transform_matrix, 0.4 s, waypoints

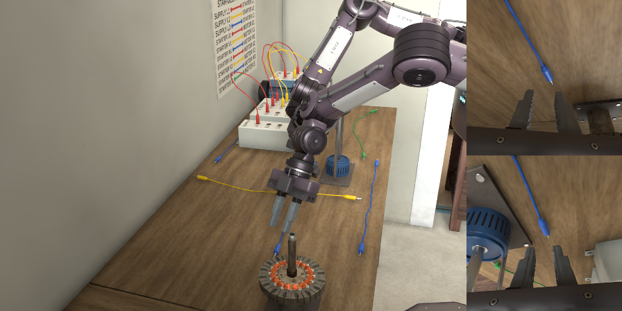R 464 -271 66, -27 -45 -85, 86 -51 0, 22. L 606 133 66, 36 38 -85, -73 68 0, 27. Base. Camera 683 1016 667, 2 -90 -43, -100 0 -5
right matrix: 0.432 0.860 -0.271 0.464 0.730 -0.510 -0.455 -0.271 -0.530 -0.001 -0.848 0.066; gripper: 0.022
left matrix: -0.581 -0.729 0.361 0.606 -0.619 0.684 0.385 0.133 -0.528 0.000 -0.849 0.066; gripper: 0.027
base: 0.000 0.000 0.000

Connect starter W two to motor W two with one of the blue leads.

right matrix: 0.426 0.864 -0.267 0.462 0.734 -0.503 -0.456 -0.273 -0.529 -0.002 -0.849 0.014
left matrix: -0.581 -0.729 0.361 0.611 -0.620 0.684 0.385 0.142 -0.528 0.000 -0.849 0.014
